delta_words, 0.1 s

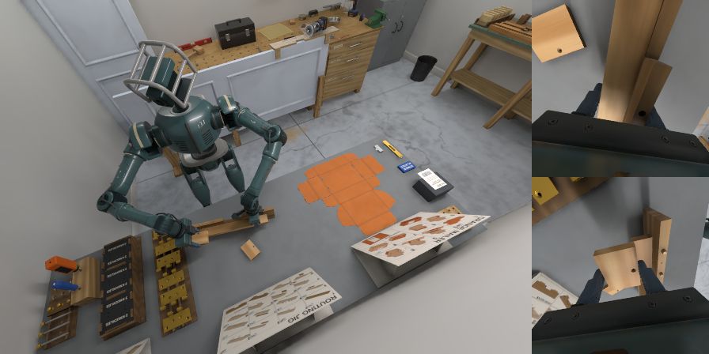R -383 888 295, 23 97 6, -22 -1 98, 57. L -133 974 410, 0 100 0, -21 0 98, 58. Base. Camera 1035, -7 82 57, 100 8 0

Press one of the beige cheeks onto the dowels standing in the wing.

R right 0 close 10 L right 1 down 1 near 1 tipaway 0 close 40
